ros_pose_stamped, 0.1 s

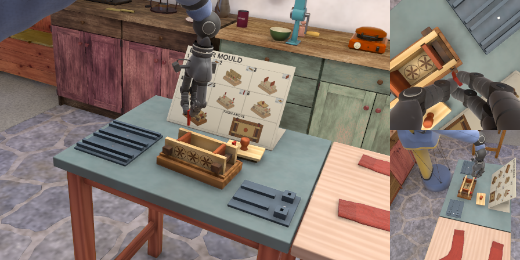R 660 -664 147, 0 9 -100, 77 64 6, 0, tips 0 -6 175, 15 11 178, -15 3 175. Base. Camera -414 -999 652, 85 26 -45, 32 -95 7
pose: {position: {x: 0.6604, y: -0.6637, z: 0.1468}, orientation: {x: -0.423, y: -0.905, z: -0.041, w: 0.017}}
gripper: {position: 0.0000}
thumb: {thumb_x: 0.0000, thumb_y: -0.0060, thumb_z: 0.1752}
index: {index_x: 0.0152, index_y: 0.0115, index_z: 0.1779}
middle: {middle_x: -0.0152, middle_y: 0.0035, middle_z: 0.1753}
base: {forward: 0.0000, left: 0.0000, turn_left: 0.000}

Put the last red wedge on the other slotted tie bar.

pose: {position: {x: 0.6597, y: -0.6637, z: 0.1441}, orientation: {x: -0.422, y: -0.905, z: -0.044, w: 0.016}}
thumb: {thumb_x: 0.0000, thumb_y: 0.0138, thumb_z: 0.1644}
index: {index_x: 0.0152, index_y: -0.0095, index_z: 0.1679}
middle: {middle_x: -0.0152, middle_y: -0.0084, middle_z: 0.1694}
base: {forward: 0.0001, left: 0.0000, turn_left: 0.000}
